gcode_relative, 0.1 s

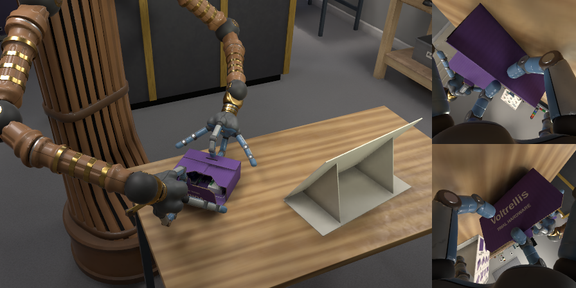R 645 -292 103, -17 68 -72, -16 70 70, 46, tips 0 -33 163, 146 0 158, 0 33 163, -146 0 157. L 586 -32 60, 19 -81 -56, -13 54 -83, 23, tips 0 22 162, 146 0 158, 0 -21 162, -146 0 157. Base. Camera 1301 -1022 1010, -47 66 -59, 82 58 0

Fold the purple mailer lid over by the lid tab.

T1 G91 G1 X-1.4 Y3.0 Z-12.1 A2.4 B0.5 C0.0 S46.3
T2 G91 G1 X0.0 Y0.0 Z0.0 A0.0 B0.0 C0.0 S8.2
